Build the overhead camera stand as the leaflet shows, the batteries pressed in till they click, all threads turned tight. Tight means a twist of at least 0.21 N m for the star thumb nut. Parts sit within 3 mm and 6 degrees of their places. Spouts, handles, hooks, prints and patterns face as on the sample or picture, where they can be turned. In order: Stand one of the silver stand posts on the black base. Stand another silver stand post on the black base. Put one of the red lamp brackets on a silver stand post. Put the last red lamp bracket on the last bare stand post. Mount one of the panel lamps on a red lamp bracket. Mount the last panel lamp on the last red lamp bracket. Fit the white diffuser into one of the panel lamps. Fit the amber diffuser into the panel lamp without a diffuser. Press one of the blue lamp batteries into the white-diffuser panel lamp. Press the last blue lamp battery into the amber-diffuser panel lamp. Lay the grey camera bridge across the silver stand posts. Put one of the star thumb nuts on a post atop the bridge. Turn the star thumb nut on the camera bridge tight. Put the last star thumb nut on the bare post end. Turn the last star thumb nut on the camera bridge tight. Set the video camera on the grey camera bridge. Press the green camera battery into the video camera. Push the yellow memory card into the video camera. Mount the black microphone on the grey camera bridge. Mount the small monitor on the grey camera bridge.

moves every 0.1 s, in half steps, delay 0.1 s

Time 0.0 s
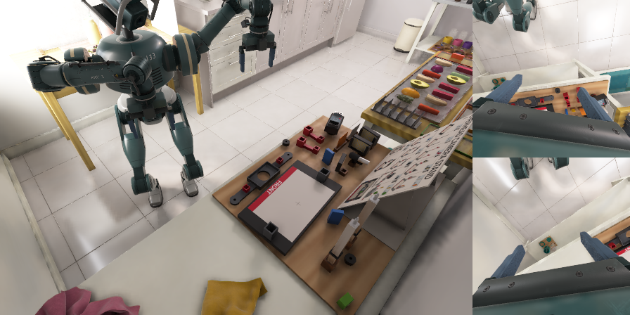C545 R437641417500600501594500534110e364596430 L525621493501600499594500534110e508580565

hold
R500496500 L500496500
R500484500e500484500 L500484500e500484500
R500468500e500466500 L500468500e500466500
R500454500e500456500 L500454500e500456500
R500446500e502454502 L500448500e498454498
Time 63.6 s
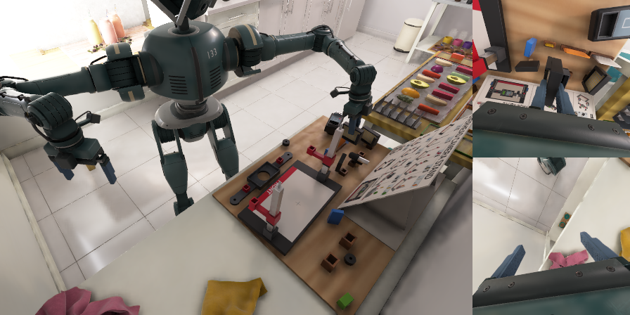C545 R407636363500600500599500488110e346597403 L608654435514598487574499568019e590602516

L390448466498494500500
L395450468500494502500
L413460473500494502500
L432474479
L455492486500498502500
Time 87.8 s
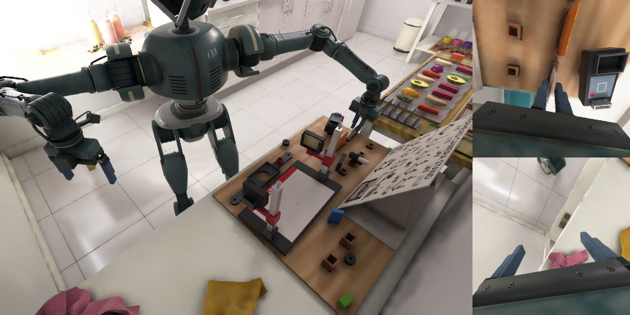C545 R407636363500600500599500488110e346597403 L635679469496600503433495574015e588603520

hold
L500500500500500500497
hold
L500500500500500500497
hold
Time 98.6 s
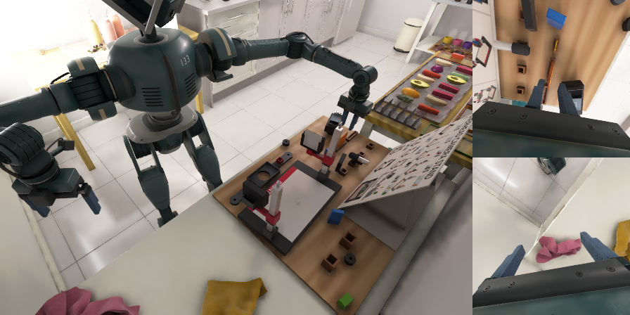C545 R405636338500600500600500505110e338596367 L617667455501600499433502574027e564606508

L500514498
hold
hold
L500500500
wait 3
L500514500
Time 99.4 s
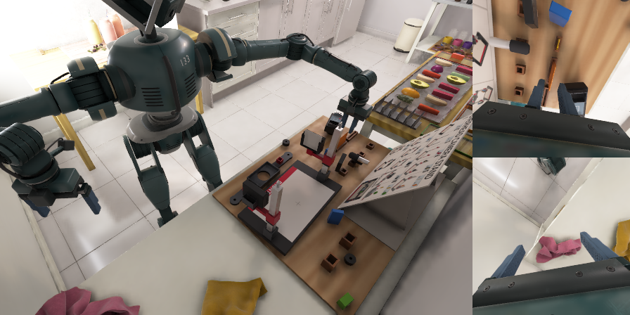C545 R405636338500600500600500505110e338596367 L617668455501600499433502574027e564607508

L500528500500498500500
L500536498e503500494
L500536500
L502528500
L500524500
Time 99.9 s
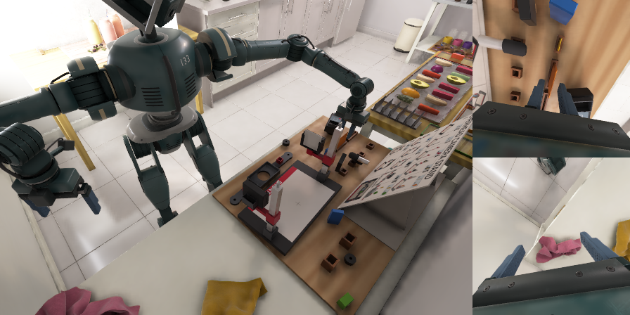C545 R405636338500600500600500505110e338596367 L617676455501600499432502573027e564607507

L500514498
hold
L500500500
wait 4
L502498500
hold
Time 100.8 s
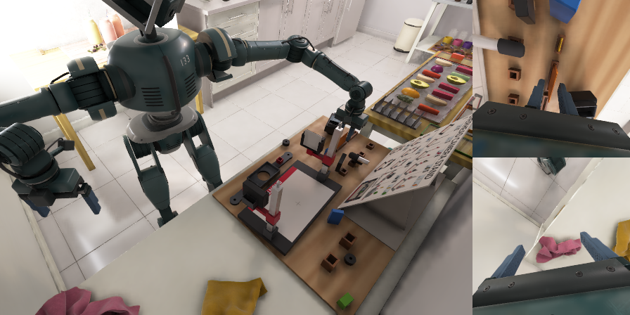C545 R405636338500600500600500505110e338596367 L617679455501600499432502573027e564608506

hold
hold
L500500500500500500497
hold
L500500500500500500497
hold
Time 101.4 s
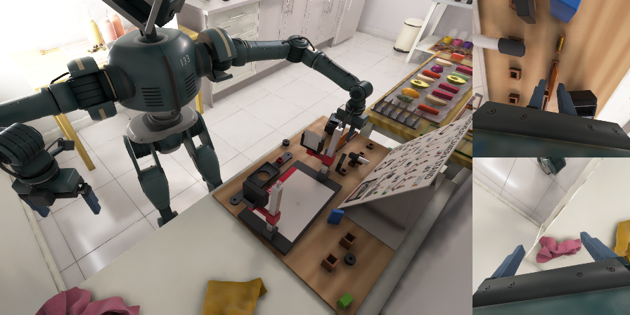C545 R405636338500600500600500505110e338596367 L617679455501600499432502573021e564608506

L500500500500500500497
hold
L500500500500500500497
hold
L500500500500500500497
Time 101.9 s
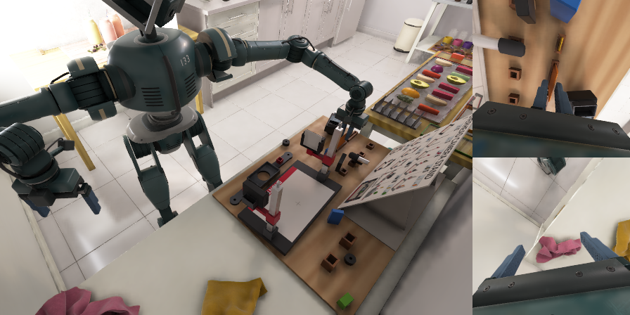C545 R405636338500600500600500505110e338596367 L617679455501600499432502573015e564608506

hold
L500500500500500500497
hold
L500500500500500500497
hold
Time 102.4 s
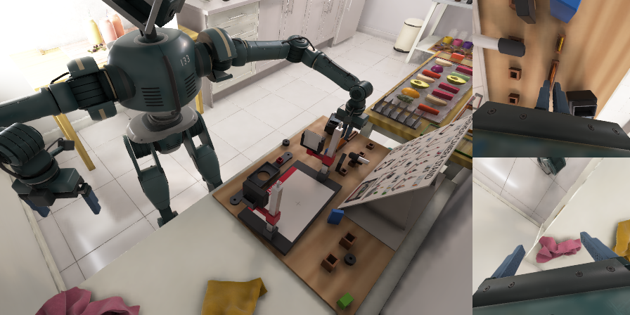C545 R405636338500600500600500505110e338596367 L617679455501600499432502573004e564608506

hold
hold
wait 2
L500486500
L498468500
L492450497498502500500
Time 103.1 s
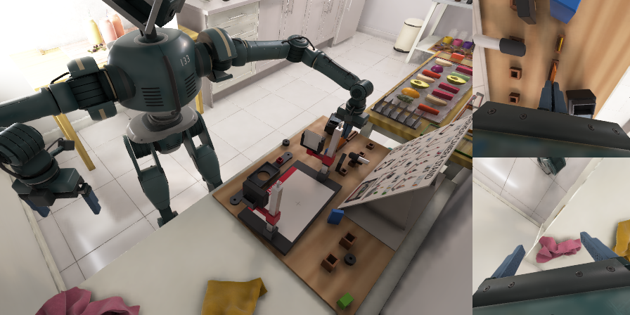C545 R405636338500600500600500505110e338596367 L617676455501600499432502573002e564608506

L479440493500506500500
L449444485500516500500
L418454475500524500500
L397458469500530500500
L386458465500534500500
